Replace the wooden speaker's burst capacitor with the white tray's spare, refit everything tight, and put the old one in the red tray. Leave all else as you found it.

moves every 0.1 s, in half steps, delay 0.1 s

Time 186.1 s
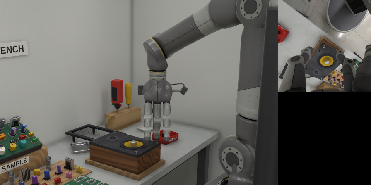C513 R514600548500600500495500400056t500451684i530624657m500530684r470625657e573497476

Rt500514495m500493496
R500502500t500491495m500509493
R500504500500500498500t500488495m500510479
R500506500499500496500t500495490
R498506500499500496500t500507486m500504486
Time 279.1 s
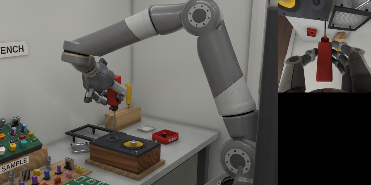C513 R475577574535565568412497548035t500470674i530528677m500529678r470528677e541504498

Rt500537483i500480494m500478493
hold
hold
R504508501
R504502501
R504498501500500500500
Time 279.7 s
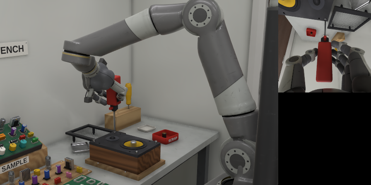C513 R475577574534565568412498547035t500470674i530528677m500529677r470528677e541504498

R504498501500494500500
R504494501500492500500
R502492500500492500500
R502486500500492500500
R502484500
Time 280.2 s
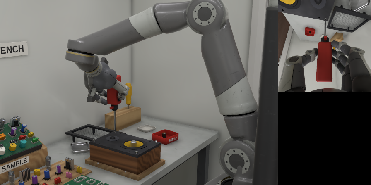C513 R476576574530565570409498541035t500470674i530528678m500529678r470528677e545502495

R507478496
R514472488
R537478473500502500500
R562490456500506500500
R578496446500508500500
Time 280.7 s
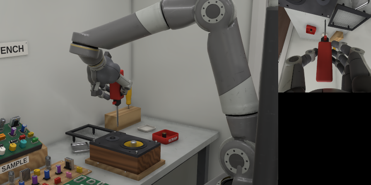C513 R480571571529566570408498540035t500470674i530528678m500529678r470528677e550501492

R581498442498508500500
R583498441498508499500
R585498441498508499500
R579500444498508500500
R574500447498508500500
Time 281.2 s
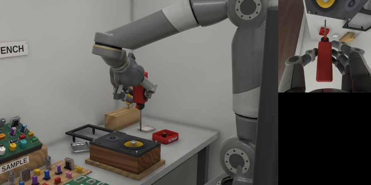C513 R504571554534566567411498546035t500470674i530528678m500529678r470528677e572497474

R551502463
R524504482
R507506494
R501504498
R500502498500502498500
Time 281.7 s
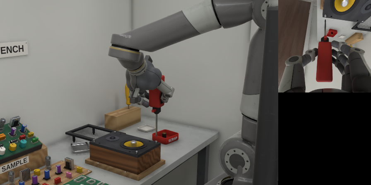C513 R513572548535567566413498549035t500470674i530528678m500529678r470528677e578498469

hold
hold
hold
hold
hold
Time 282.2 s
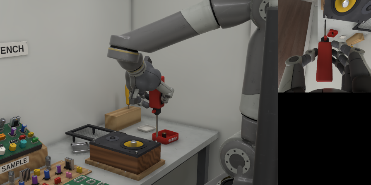C513 R513572547536566565413499549035t500470674i530528678m500529678r470528677e577498470

R498504500
R498512499
R498514499
R500512498
R500514500
R500518500
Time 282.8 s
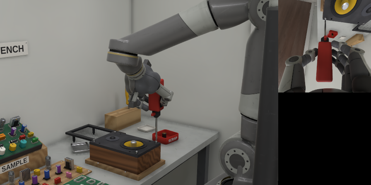C513 R513575547536566565413499549035t500470674i530528678m500529678r470528677e576498471

hold
R502514501498500500500
hold
hold
R502514501
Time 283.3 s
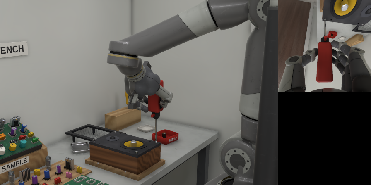C513 R513576547536566566413499549035t500470674i530528678m500529678r470528677e576498471

R502514501
hold
R502514501
hold
hold
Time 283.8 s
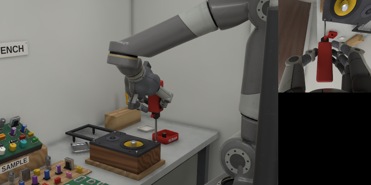C513 R513576547536566566413499549035t500470674i530528678m500529678r470528677e576498471

R503514503
hold
R502514501
R502514501
R502514501
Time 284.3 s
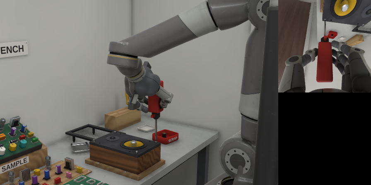C513 R513576547536566566413499549035t500470674i530528678m500529678r470528677e576498471

hold
hold
R502514501
hold
hold
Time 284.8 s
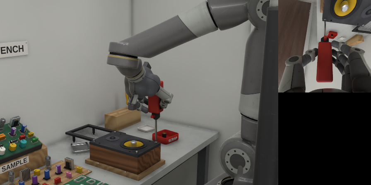C513 R513576547536566566413499549035t500470674i530528678m500529678r470528677e576498471

hold
hold
R502514501
hold
hold
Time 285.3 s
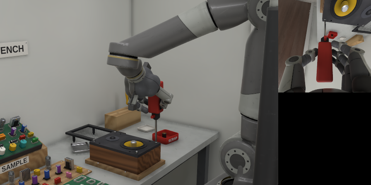C513 R513577547536566566413499549035t500470674i530528678m500529678r470528677e575498471

hold
hold
hold
hold
hold
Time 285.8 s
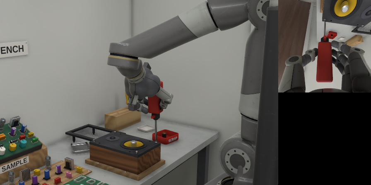C513 R512577547535566566412499547035t500470674i530528677m500529677r470528677e576498471

R504504499
R504498501
R504496501500498502500
R504496501500492502500
R504492499500492502500
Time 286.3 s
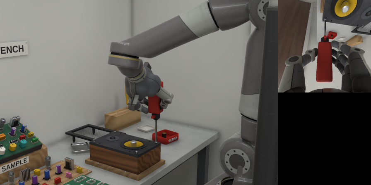C513 R513577547533567567411499545035t500470674i530528678m500529678r470528677e578498469

R500490500500492500500
R500486498
R500484498500498500500
R497478495
R493474487
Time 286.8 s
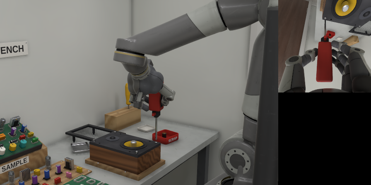C513 R513574547529567568409499541035t500470674i530528678m500529678r470528677e581499467

R478482468500504500500
R463492449500506500500
R454498437500508500500
R451498432498508500500
R454500435498508500500
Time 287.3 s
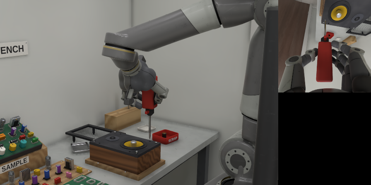C513 R504570535532567567411498545035t500470674i530528678m500529678r470528677e575498471

R457502442498508500500
R472504461
R488506482
R497506495
R500504498
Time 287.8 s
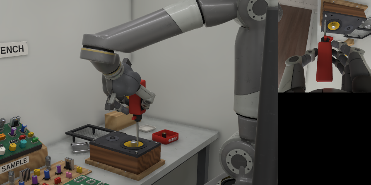C513 R497571524535568565413498549035t500470674i530528678m500529678r470528677e567497475

hold
R500500500
hold
hold
hold
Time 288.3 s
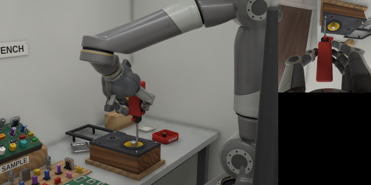C513 R496572524535568565413499548035t500470674i530528678m500529678r470528677e567497475

R500506500
R496514501
R496514501
R498512500
R502514500500500502500
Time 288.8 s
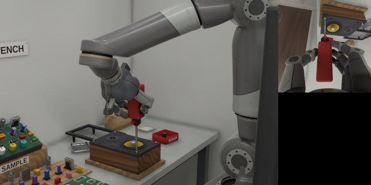C513 R496575524535568565413499548035t500470674i530528678m500529678r470528677e566497476

R502518500
R500516500
hold
hold
hold
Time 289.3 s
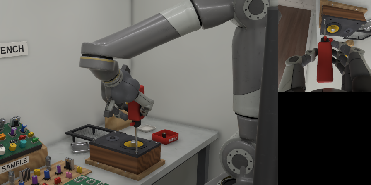C513 R496576524534568565412498548035t500471674i530528678m500529678r470528677e565497476

hold
hold
hold
hold
R502516501
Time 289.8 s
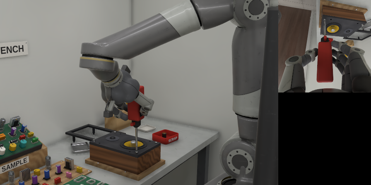C513 R496576524534568565412498548035t500471674i530528678m500529678r470528677e565497476

hold
hold
hold
hold
hold
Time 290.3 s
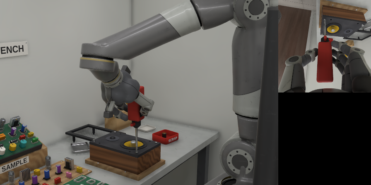C513 R496576524534568565412498548035t500471674i530528678m500529678r470528677e565497476

R501514504
hold
hold
R502514501
hold
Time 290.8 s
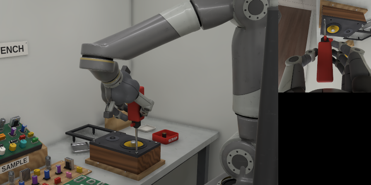C513 R496576524534568565412498548035t500471674i530528678m500529678r470528677e565497476

R500514502
hold
hold
hold
R502514501
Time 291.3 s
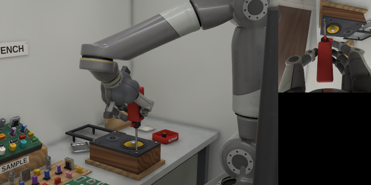C513 R496577524534568565412498548035t500471674i530528678m500529678r470528677e565497477

hold
hold
hold
hold
hold
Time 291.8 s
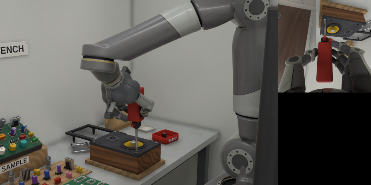C513 R496577524533568566412498547035t500470674i530528677m500529677r470528677e566497476

R500506502
R502500501
R502498501500500502500
R502496501500494502500
R502494500500492502500
R502490500500492500500
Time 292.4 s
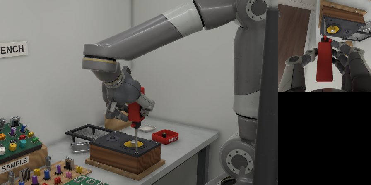C513 R496577524531568566410498544035t500470674i530528678m500529678r470528677e569498474

R500486500500494500500
R500484500
R495476503
R484472512
R458480529500502500500
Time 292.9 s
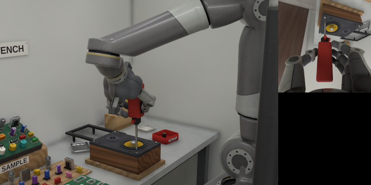C513 R495572525528568567409498540035t500470674i530528678m500529678r470528677e570497474

R435492546500504500500
R421500556500506500500
R419500558502506501500
R415500559502506501500
R415500559500506502500
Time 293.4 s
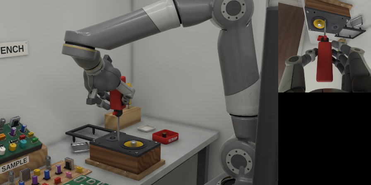C513 R476570538532568566411498545035t500470674i530528678m500529678r470528677e548501488

R421500556500504502500
R432500549502504501500
R456502531
R479504513500500500500i500479493r500479494
R495500503
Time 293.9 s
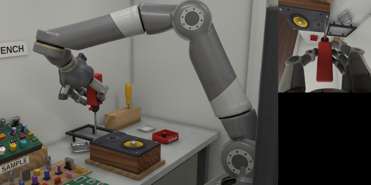C513 R459571551535568564413498549035t500470674i530528678m500529678r470528677e532507497

R500502500
hold
hold
R500498500
hold
